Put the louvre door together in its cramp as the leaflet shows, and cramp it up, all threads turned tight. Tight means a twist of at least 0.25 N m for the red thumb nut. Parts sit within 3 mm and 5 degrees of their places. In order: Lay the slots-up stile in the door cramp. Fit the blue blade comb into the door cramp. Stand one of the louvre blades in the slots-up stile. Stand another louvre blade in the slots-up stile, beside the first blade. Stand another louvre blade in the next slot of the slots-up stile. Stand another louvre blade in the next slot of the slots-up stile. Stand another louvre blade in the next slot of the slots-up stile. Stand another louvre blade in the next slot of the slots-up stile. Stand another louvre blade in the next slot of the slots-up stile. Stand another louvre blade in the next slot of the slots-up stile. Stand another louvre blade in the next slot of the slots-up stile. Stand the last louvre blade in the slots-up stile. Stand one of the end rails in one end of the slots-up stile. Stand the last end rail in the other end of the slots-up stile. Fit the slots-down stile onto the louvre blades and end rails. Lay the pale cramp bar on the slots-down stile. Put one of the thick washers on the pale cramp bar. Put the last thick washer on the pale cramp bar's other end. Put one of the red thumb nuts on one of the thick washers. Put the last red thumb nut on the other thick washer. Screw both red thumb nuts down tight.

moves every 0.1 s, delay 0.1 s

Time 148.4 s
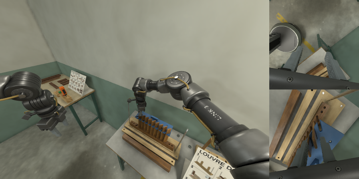C534 R511652375501600501487499599028e549558332 L402622322500600500500500600052e360536281

R540478485500538500500
R557486480499540501500e568492499
R568494477499538501500e574493494
R571498476500535500500e573490488
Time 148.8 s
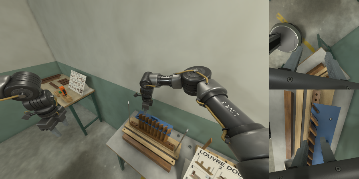C534 R524643370501600501530499595028e569553332 L402622322500600500500500600052e360536281

R571501475500532500500e570493483
R569501474499531500500
R568502474499531500500
R568502474499530500500
